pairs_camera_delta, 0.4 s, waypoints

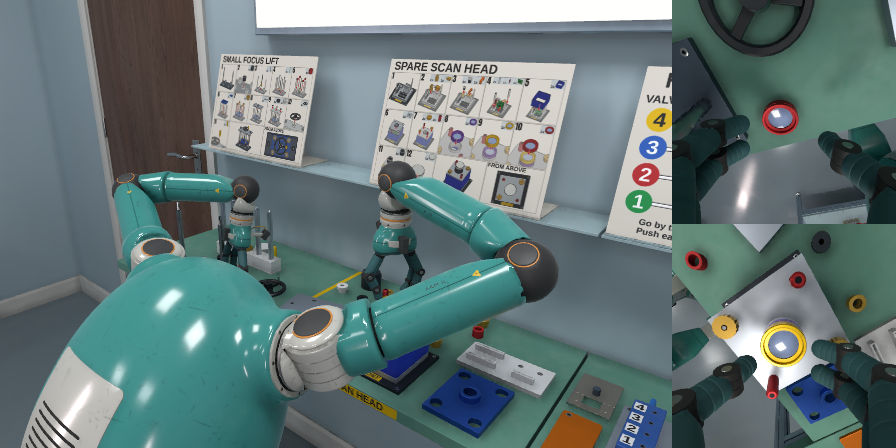R 116 137 1026, 0 94 35, 94 -12 31, 45, tips 0 -32 145, 12 31 147, -12 30 146. L -265 138 1310, -16 96 24, 47 29 -83, 57, tips 0 38 145, 12 -36 147, -12 -37 146. Base. Camera 651, 0 -94 -34

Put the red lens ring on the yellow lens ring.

R: position x=+71 y=+22 z=-58 rotation rx=+2.1 ry=+3.2 rz=+2.1 grip=+3 thumb thumb_x=+0 thumb_y=-2 thumb_z=+0 index index_x=+0 index_y=+1 index_z=+0 middle middle_x=+0 middle_y=+1 middle_z=+0 | L: position x=-12 y=+22 z=+5 rotation rx=-0.1 ry=-6.2 rz=-1.5 grip=+1 thumb thumb_x=+0 thumb_y=+0 thumb_z=+0 index index_x=+0 index_y=+0 index_z=+0 middle middle_x=+0 middle_y=+0 middle_z=+0 | base forward=+0 left=+0 turn_left=+0.0
